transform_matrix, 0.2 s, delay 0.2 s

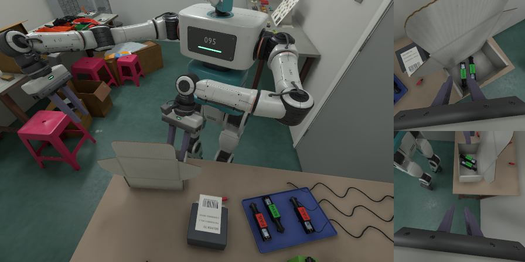R 579 -303 235, -8 30 -95, 97 25 0, 30. L 498 52 144, 37 -1 -93, -1 -100 0, 42. Base. Camera 813 305 690, -60 -32 -73, -48 88 1
right matrix: -0.235 0.969 -0.078 0.579 0.920 0.248 0.305 -0.303 0.315 0.000 -0.949 0.235; gripper: 0.030
left matrix: 0.931 -0.007 0.366 0.498 -0.005 -1.000 -0.007 0.052 0.366 0.005 -0.931 0.144; gripper: 0.042
base: 0.000 0.000 0.000

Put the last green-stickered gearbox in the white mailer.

right matrix: -0.235 0.969 -0.078 0.580 0.920 0.248 0.304 -0.303 0.314 0.000 -0.950 0.236
left matrix: 0.925 0.135 0.354 0.453 0.126 -0.991 0.049 0.145 0.357 -0.001 -0.934 0.139
